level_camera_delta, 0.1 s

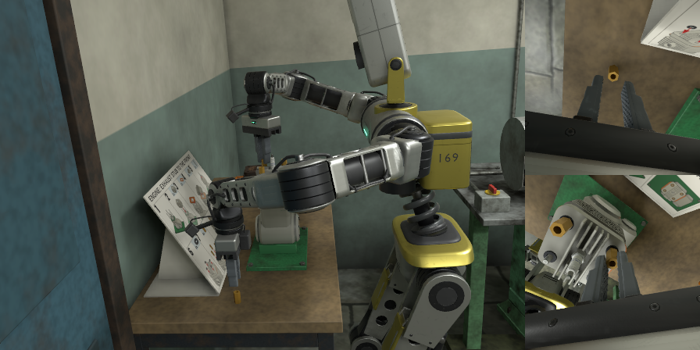R -24 351 1281, 1 100 0, -66 1 75, 13. L -109 549 982, 0 100 0, 11 0 99, 25. Base. Camera 616, -2 30 95, 100 8 0

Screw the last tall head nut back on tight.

R500500500500504500493 L500500500 B500500500
